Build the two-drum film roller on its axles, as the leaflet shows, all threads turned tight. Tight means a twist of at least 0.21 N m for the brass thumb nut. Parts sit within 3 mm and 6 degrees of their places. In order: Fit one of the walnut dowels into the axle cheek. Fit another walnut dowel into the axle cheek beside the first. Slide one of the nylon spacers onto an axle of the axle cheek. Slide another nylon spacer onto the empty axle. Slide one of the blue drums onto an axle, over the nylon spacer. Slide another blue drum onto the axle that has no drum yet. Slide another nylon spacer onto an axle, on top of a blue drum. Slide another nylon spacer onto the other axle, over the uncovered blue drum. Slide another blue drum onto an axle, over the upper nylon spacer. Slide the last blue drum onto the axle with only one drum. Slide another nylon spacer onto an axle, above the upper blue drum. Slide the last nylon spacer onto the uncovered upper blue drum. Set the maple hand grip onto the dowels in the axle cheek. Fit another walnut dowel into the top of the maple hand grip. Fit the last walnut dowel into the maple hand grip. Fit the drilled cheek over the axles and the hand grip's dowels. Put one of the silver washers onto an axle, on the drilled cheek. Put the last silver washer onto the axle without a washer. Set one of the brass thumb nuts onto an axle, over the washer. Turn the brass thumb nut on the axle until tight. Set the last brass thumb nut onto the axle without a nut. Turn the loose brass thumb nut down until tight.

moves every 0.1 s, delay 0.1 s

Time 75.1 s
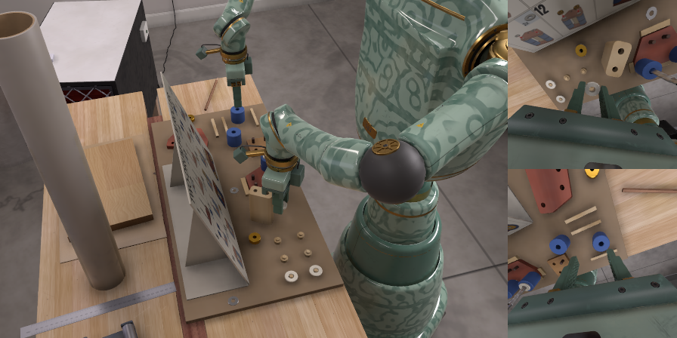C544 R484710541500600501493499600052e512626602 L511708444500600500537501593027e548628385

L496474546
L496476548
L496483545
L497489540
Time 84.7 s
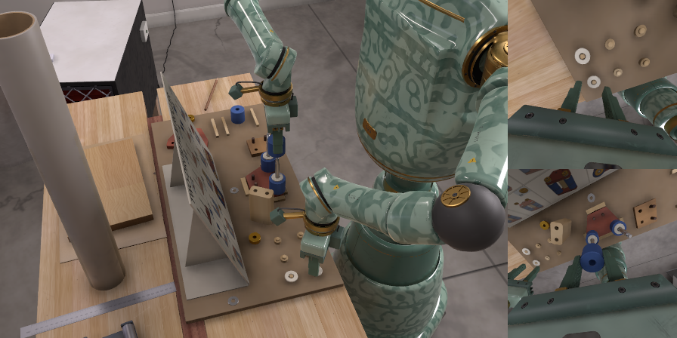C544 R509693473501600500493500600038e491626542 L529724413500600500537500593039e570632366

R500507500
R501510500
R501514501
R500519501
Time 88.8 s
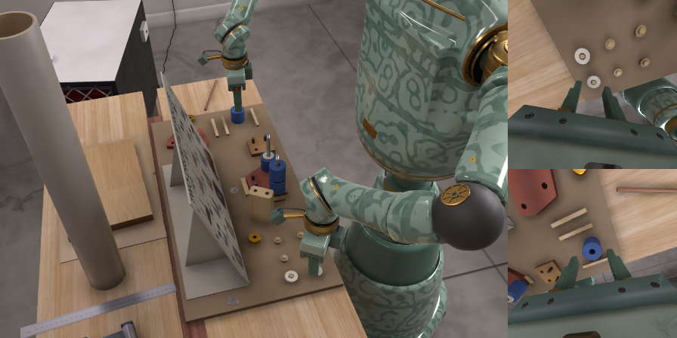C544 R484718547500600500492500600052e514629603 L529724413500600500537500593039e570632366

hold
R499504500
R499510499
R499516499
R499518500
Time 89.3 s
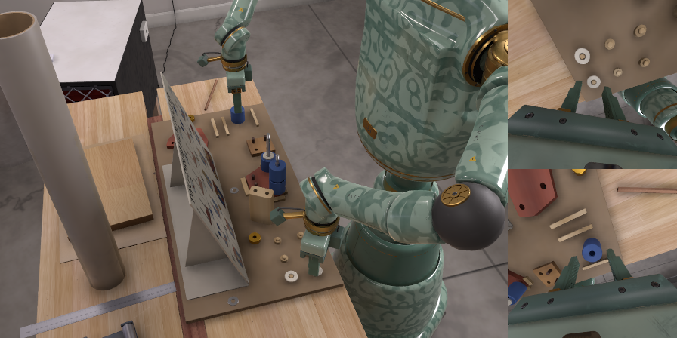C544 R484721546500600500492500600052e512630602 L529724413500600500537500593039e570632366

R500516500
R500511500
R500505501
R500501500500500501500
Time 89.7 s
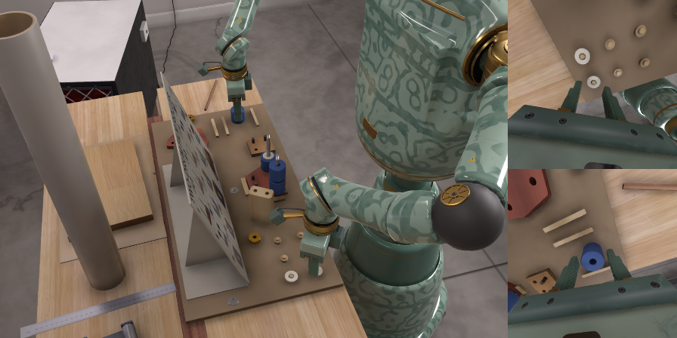C544 R483727547501600500493500600052e511633600 L529724413500600500537500593039e570632366

hold
hold
hold
R501500500500500500460
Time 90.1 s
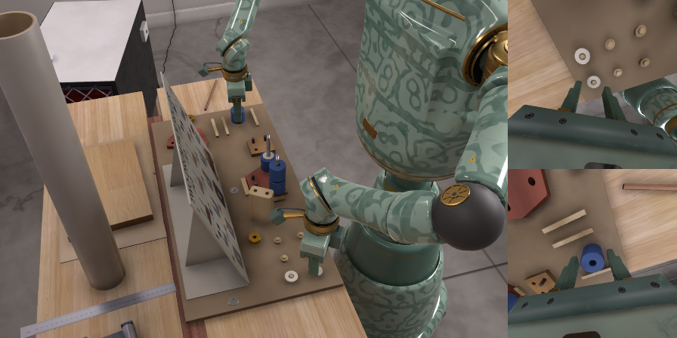C544 R483727546500600500492500600052e512633600 L529724413500600500537500593039e570632367

R501500500500500500460
R501499500500500500461
hold
hold
R500500500
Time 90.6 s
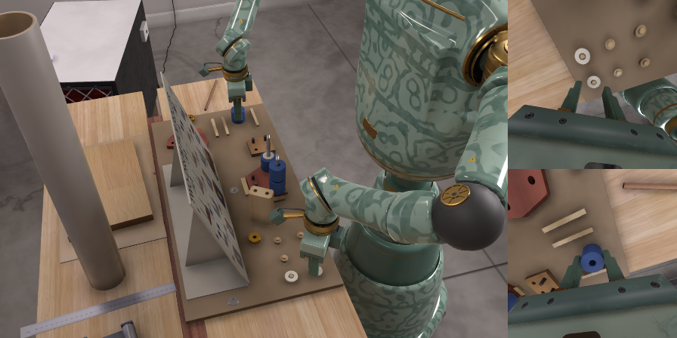C544 R483727546500600500492500600039e512633601 L529724413500600500537500593039e570632367

R500496500
R500490500
R501482496
R504476489
R507471478
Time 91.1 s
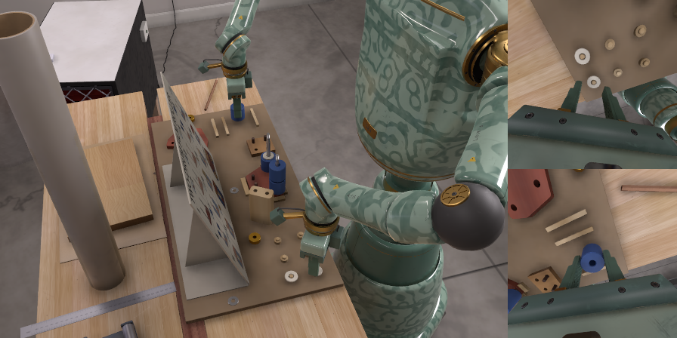C544 R483723546500600500493500600039e512631601 L529724413500600500537500593039e570632366

R511469466
R513469458
R514470454
R514471453
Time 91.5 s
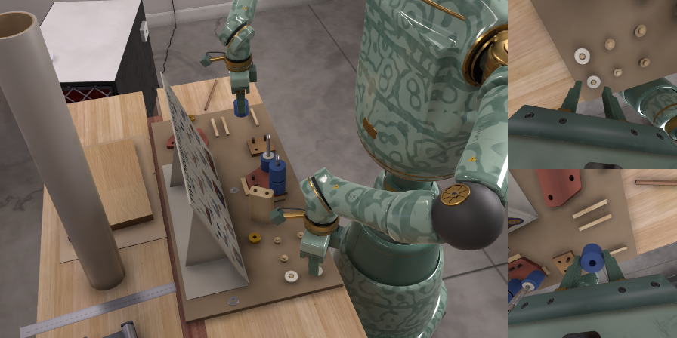C544 R487711533499600500493500600039e508628597 L529724413500600500537500593039e570632366

R515472453
R515473453
R516473453
R515475453
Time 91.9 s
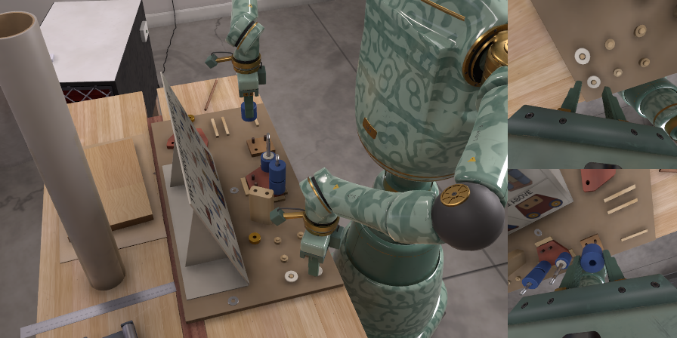C544 R493699513499600501493499600039e499625583 L529724413500600500537500593039e570632367

R515479456
R512485465
R509491476
R506496487
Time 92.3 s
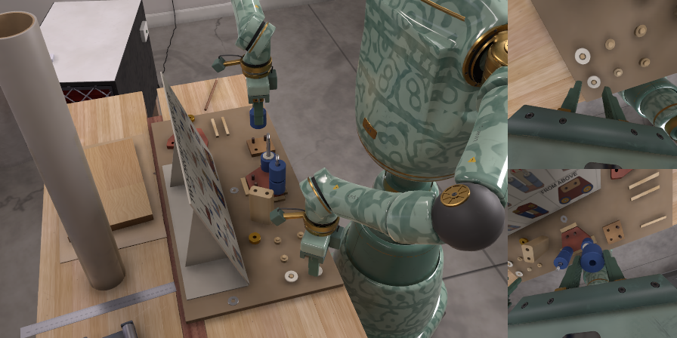C544 R499690494500600501493499600039e492621564 L529724413500600500537500593039e570632367

R502498495
hold
R500500500
hold
R505503500
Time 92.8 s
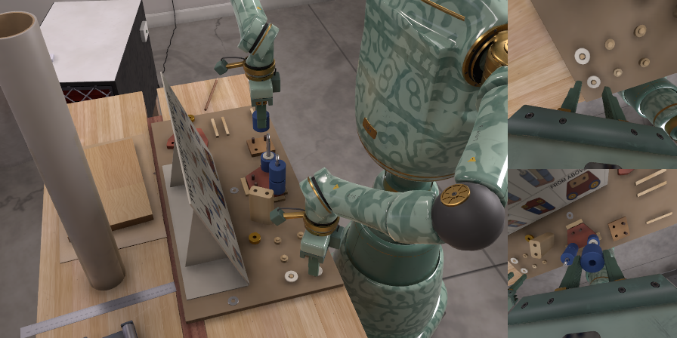C544 R500689492500600500492500600039e492621562 L529724413500600500537500593039e570632366

R512508501500500499500
R514510502
R508508501
R502507500
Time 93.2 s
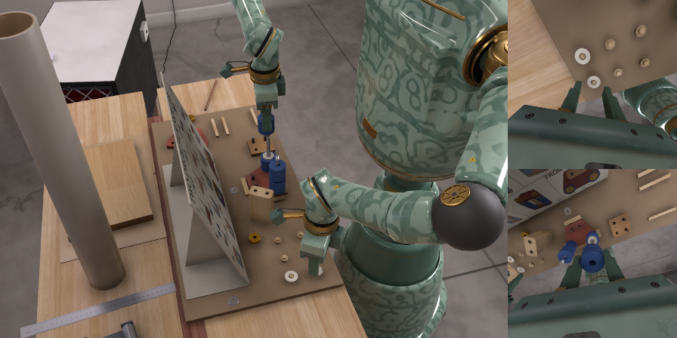C544 R504692492501600500492500600039e492624562 L529724413500600500537500593039e570632367

R500507500
R500509501
R501511501
R501516500
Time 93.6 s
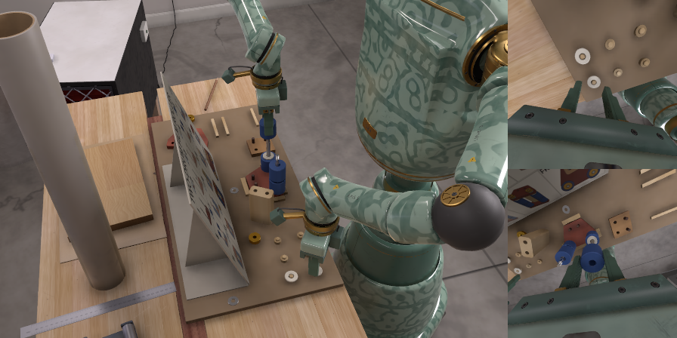C544 R504696492501600500492500600039e492626562 L529724413500600500537500593039e570632367

R501522500
R500525500
R500526501
R501522500
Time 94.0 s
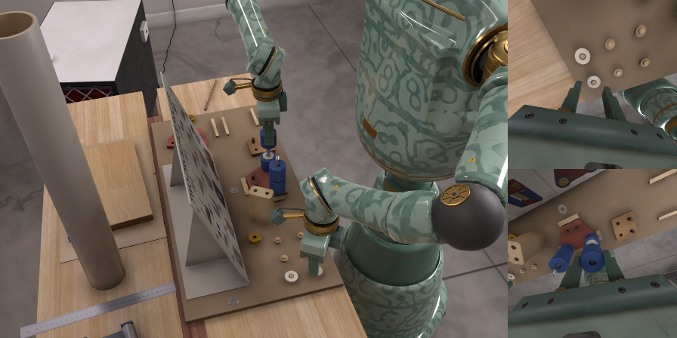C544 R504706492501600501493500600039e492632560 L529724413500600500537500593039e570632367

R501517500
R501510500
hold
hold
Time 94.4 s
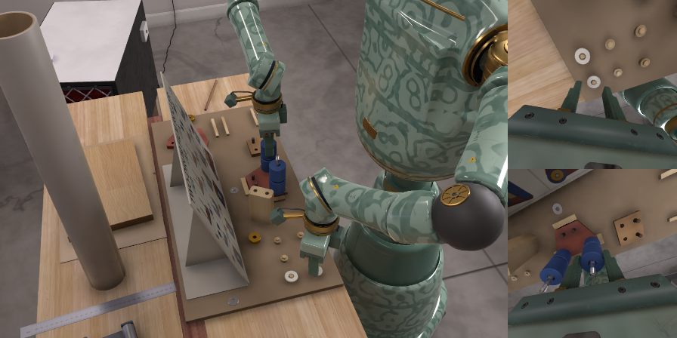C544 R504712492501600500493500600039e493635560 L529724413500600500537500593039e570632366

R500500500
hold
R501500500500500500510
R501500501500500500508
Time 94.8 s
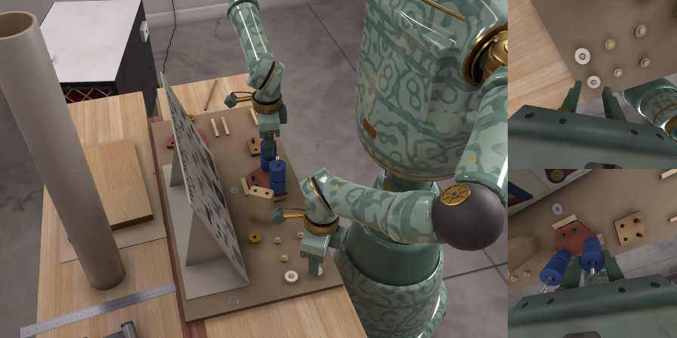C544 R504712492501600500493500600039e493635560 L529724413500600500537500593039e570632367

hold
R500500500
R500496500 L500501501
R500489500 L500505501
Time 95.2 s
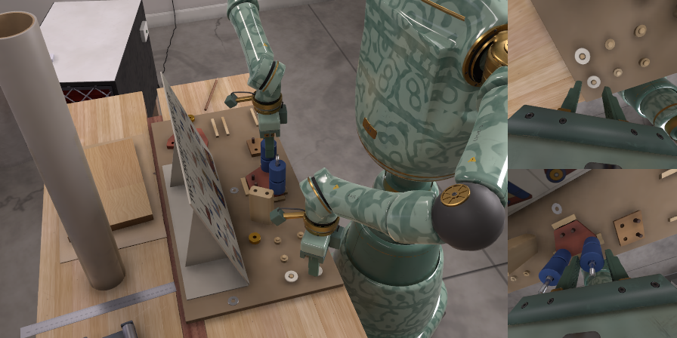C544 R504712492501600500493500600047e493635560 L529724413500600500537500593039e570632367

R497484500 L500510502
R493482499 L501514502
R486484502500501500473 L501514502
R477490508 L500511500
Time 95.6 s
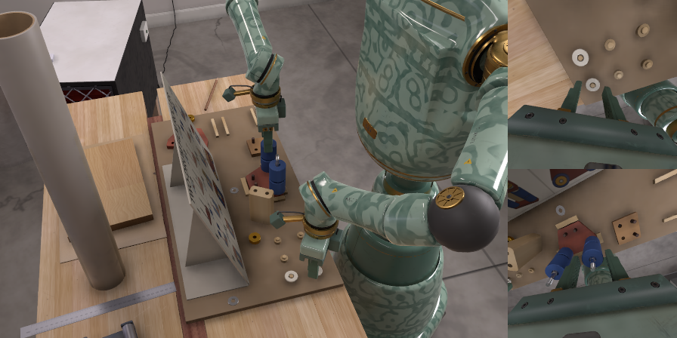C544 R502706492500600500492500600047e492630561 L529729414500600500537500593039e569636368

R476496520 L500507500
R481501535
R488504547 L501500501500500500461
R491506554500499501500
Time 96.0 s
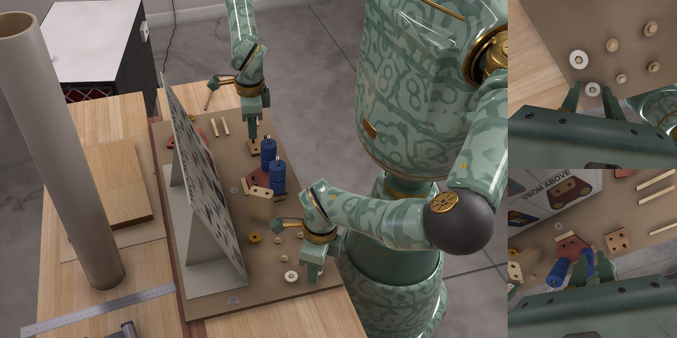C544 R494705503501600500493500600020e495628574 L529731414500600500537500593039e569637368

R492507556
R494508557
R494507555
R495507550
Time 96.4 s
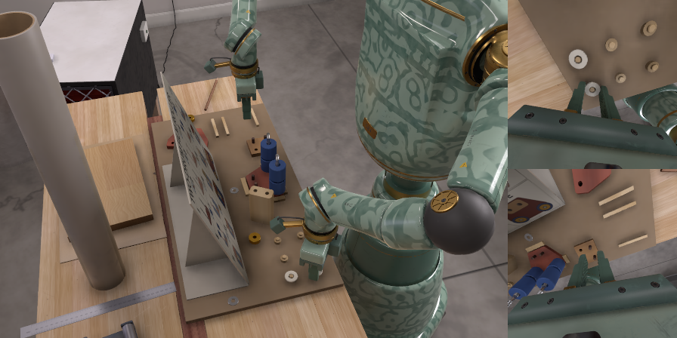C544 R490708526500600500492500600020e506627595 L529731414500600500537500593027e569637368

R496506541 L500496500
R497504528 L500490500
R498501515 L499483504
R500500506 L497477512
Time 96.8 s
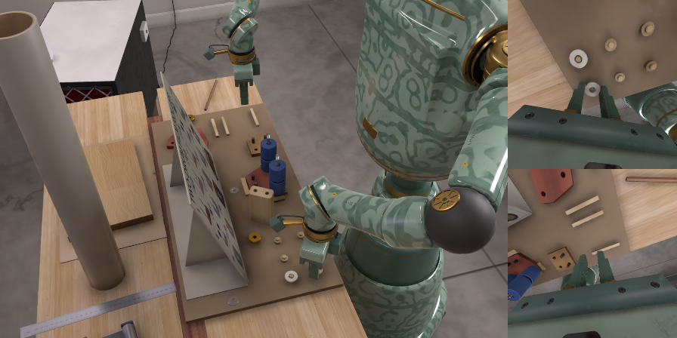C544 R489710541500600500492500600020e513626603 L529729414500600500537500593027e569636368

L493473525
L490472537
L488472546
L487473549500501500500
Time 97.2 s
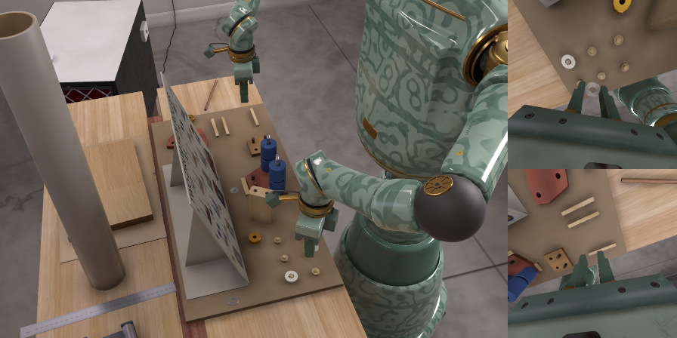C544 R489710542500600500492500600020e514626604 L526718426500600500537500593027e559629373

R500500500 L487474550
L487474550
L487474549
L486475550501501500500
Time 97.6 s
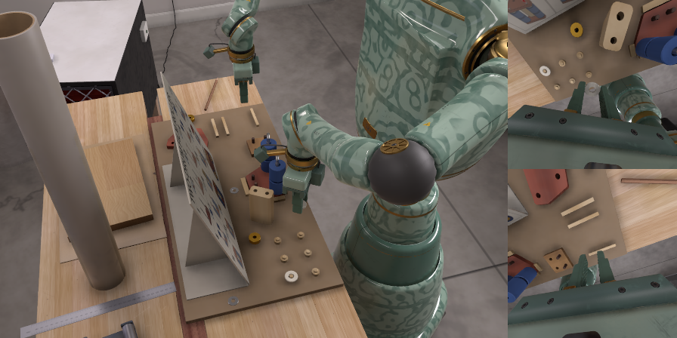C544 R489710542500600500492500600020e514626604 L520707447500600500538500593027e545623388

L485476551
L485479551
L484484552
L482490552
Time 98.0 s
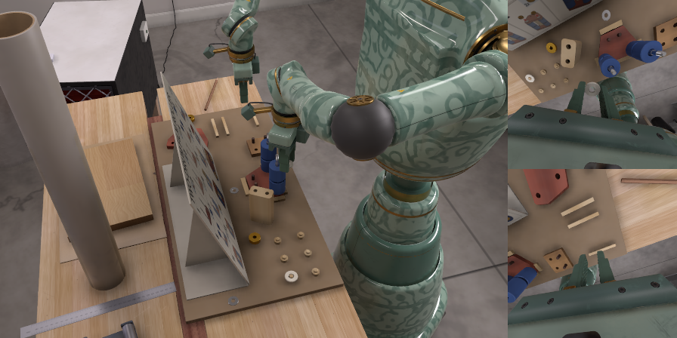C544 R489710542500600500492500600020e514626604 L514697468500600500539500592027e535618406

L480494551501499501500
L481498546
L485500538501499501500
L489500526
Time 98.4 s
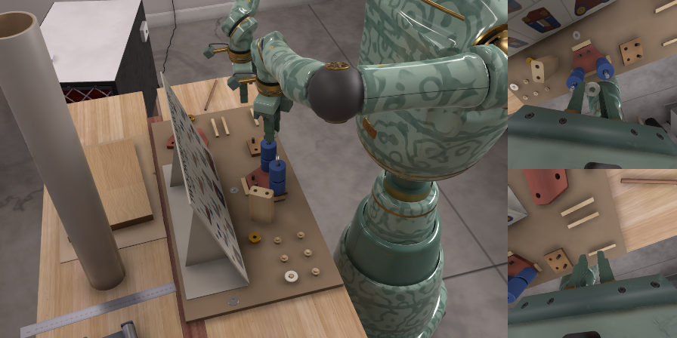C544 R489710542500600500492500600020e514626604 L506695489500600500538500593027e530619426

L494500513
L498500504
L500500500500500500500
hold
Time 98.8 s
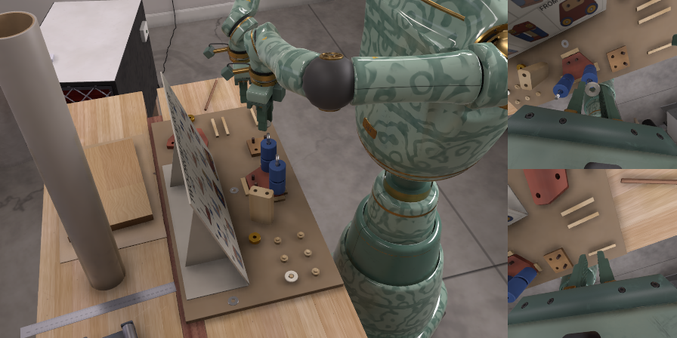C544 R489710542500600500492500600020e514626604 L504695494500600500537500593027e530620430

hold
L503506496
L506511493
L505511494
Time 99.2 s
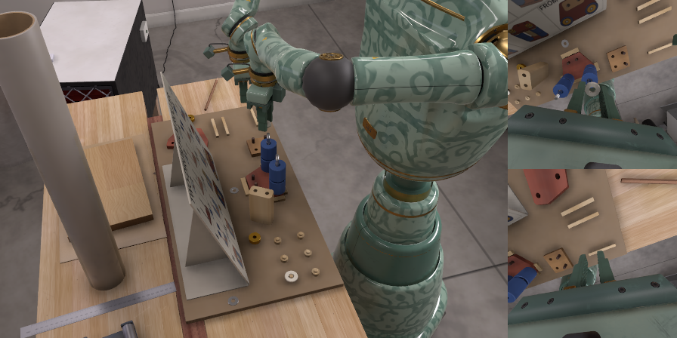C544 R489710542500600500492500600020e514626604 L505697493500600500537500593027e530621428

L502508498
L501507500
L501507500
L500508499
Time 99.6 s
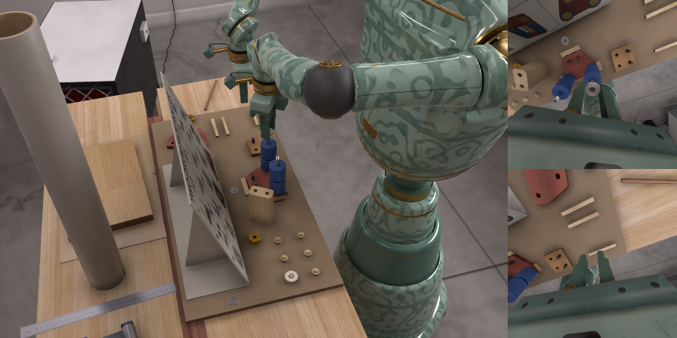C544 R489710542500600500492500600020e514626604 L506700493500600500537500593027e530623428

L500509499
L500511500
L500513501
L500511500
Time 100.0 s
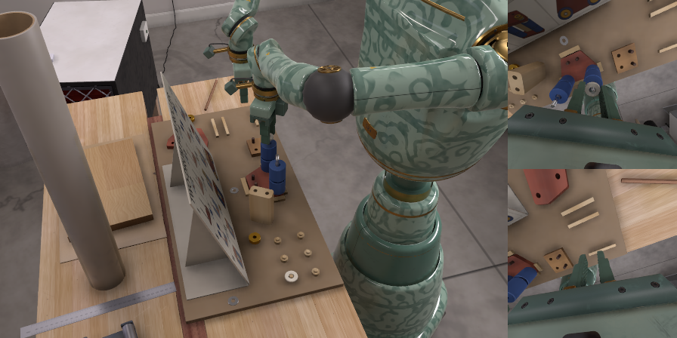C544 R489710542500600500492500600020e514626604 L506705492500600500537500593027e530627429

L501508500
L501505500
hold
hold
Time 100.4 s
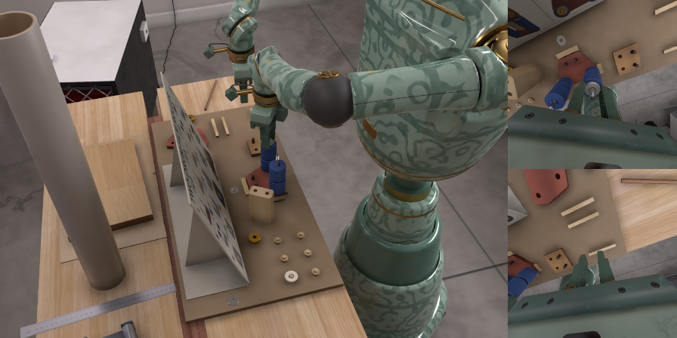C544 R489710542500600500492500600020e514626604 L506708493500600500537500593027e530628429

L500500499500500500510
L500500499500500500508
hold
hold
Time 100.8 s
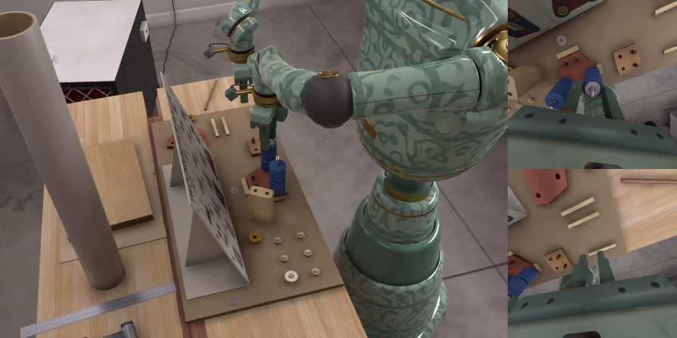C544 R489710542500600500492500600020e514626604 L506708492500600500537500593035e530628429

L500497500
L500492500
L503483499500500501504
L508473496
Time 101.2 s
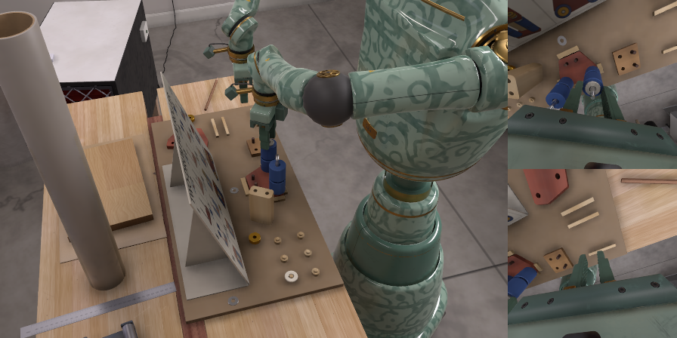C544 R489710542500600500492500600020e514626604 L505706492500600500537500593035e530626428

L512471486500500500500
L515478474
L516490462
L514500454
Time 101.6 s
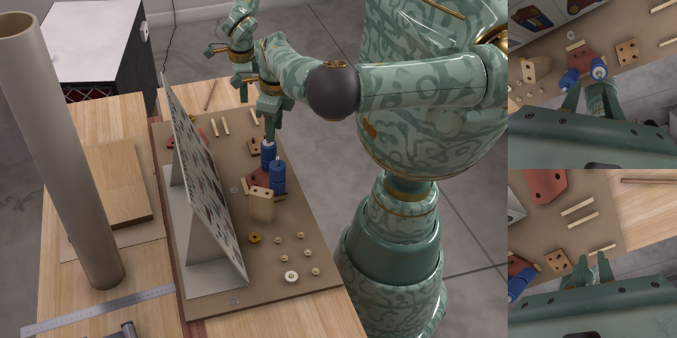C544 R489710542500600500492500600020e514626604 L510697487499600500537500593039e531619421

L512508449
L510513449499500499500
L508517449
L505519450
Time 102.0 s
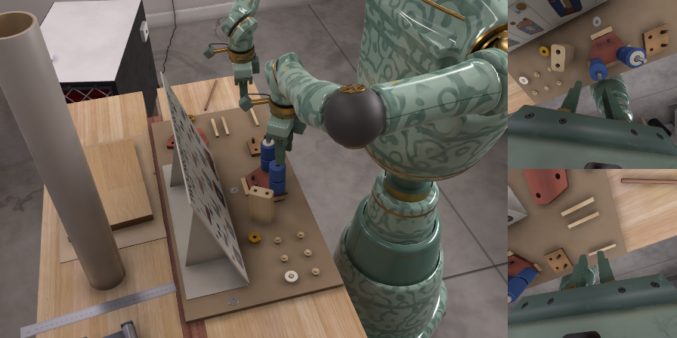C544 R489710542500600500492500600020e514626604 L515700464500600500537500593039e539619398

L502521451
L502522452500499500500
L501522451
L501522451
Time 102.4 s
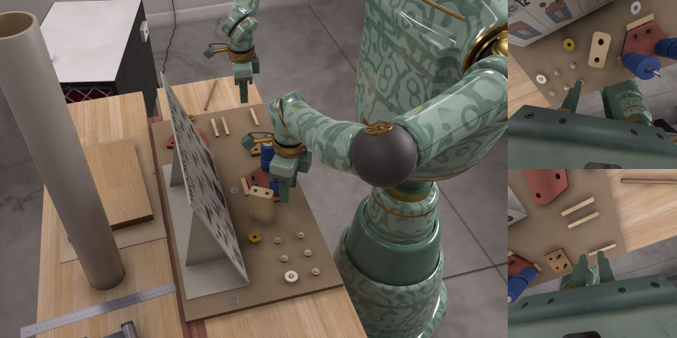C544 R489710542500600500492500600020e514626604 L516709443500600501537499593039e549625383

L501522452
L500522451499500500500
L500520454
L501518458
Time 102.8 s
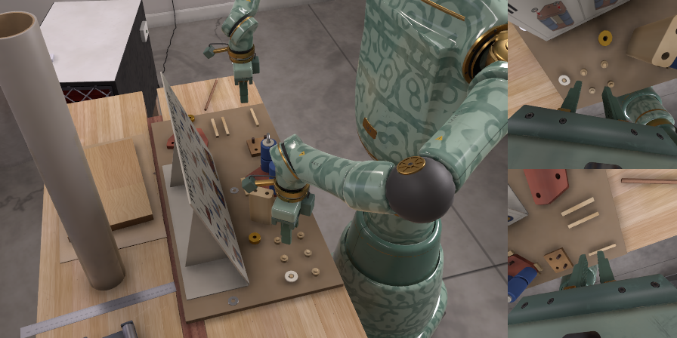C544 R489710542500600500492500600020e514626604 L515718423500600500537500593039e559631374

L500515467
L500510478
L500505488
hold
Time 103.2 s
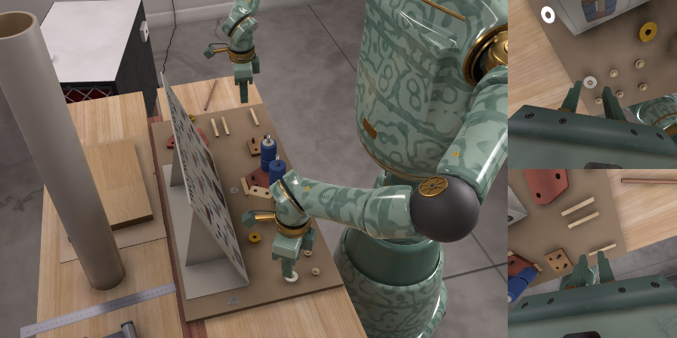C544 R489710542500600500492500600020e514626604 L515724411500600500537500593039e564633371

hold
L500499500
L500499500500501500500
hold
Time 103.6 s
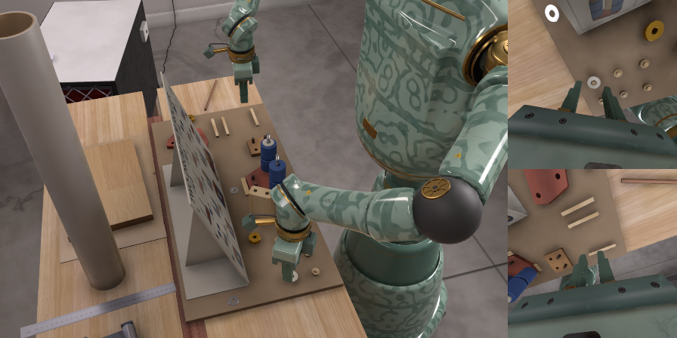C544 R489710542500600500492500600020e514626604 L515724410500600500537500593039e564633370

hold
L501503501
L501508502
L501513502
